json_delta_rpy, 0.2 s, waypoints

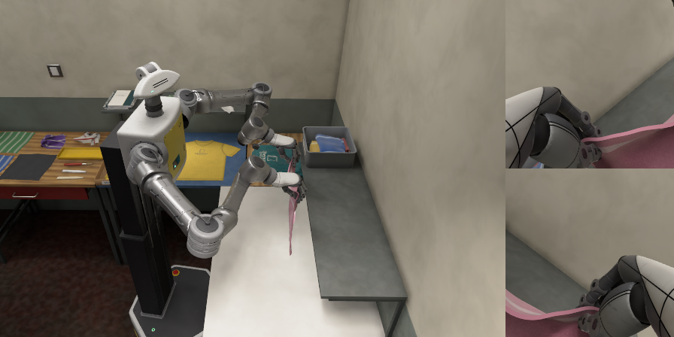R 636 -111 490, 33 8 -94, 92 20 34, 0, tips 18 46 133, 28 57 136, 6 59 136, -11 51 132. L 602 105 492, 35 1 -94, -94 -2 -35, 0, tips 18 -47 133, 31 -56 136, 7 -56 136, -11 -51 131. Base. Camera 649 -1256 1485, -13 79 -61, 99 16 0

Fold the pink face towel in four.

{"right": {"position": {"x": 0.0, "y": 0.0, "z": 0.1}, "thumb": {"thumb_x": 3.0, "thumb_y": 27.8, "thumb_z": -14.0}, "index": {"index_x": -6.8, "index_y": -17.2, "index_z": -8.6}, "middle": {"middle_x": -0.7, "middle_y": -10.5, "middle_z": -5.3}}, "left": {"position": {"x": -0.2, "y": 0.1, "z": 0.1}, "thumb": {"thumb_x": 3.2, "thumb_y": -29.0, "thumb_z": -15.2}, "index": {"index_x": -10.5, "index_y": 17.8, "index_z": -8.6}, "middle": {"middle_x": -2.0, "middle_y": 10.6, "middle_z": -5.9}, "ring": {"ring_x": 0.0, "ring_y": -0.1, "ring_z": 0.1}}, "base": {"forward": 0.2, "left": 0.0, "turn_left": 0.0}}
